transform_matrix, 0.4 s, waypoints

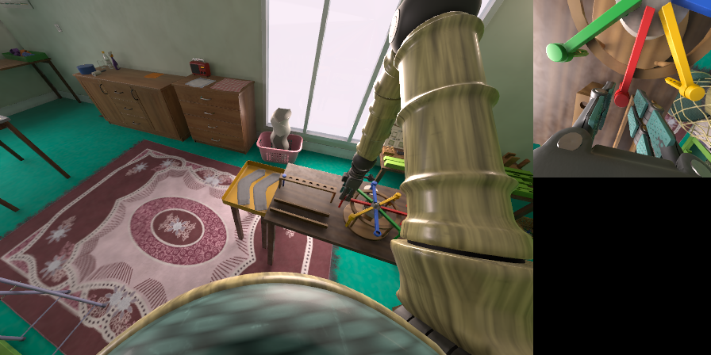R 635 -483 161, 2 1 -100, -88 48 -1, 34. Base. Head -8 46. Camera 131 -13 871, 69 -9 -72, -14 -99 0
matrix: -0.479 -0.878 0.017 0.635 -0.878 0.479 0.011 -0.483 -0.018 -0.009 -1.000 0.161; gripper: 0.034
base: 0.000 0.000 0.000
head: -0.138 0.804

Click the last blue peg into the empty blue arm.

matrix: -0.478 -0.878 0.007 0.677 -0.878 0.478 0.000 -0.434 -0.003 -0.006 -1.000 0.183; gripper: 0.038
head: -0.135 0.805
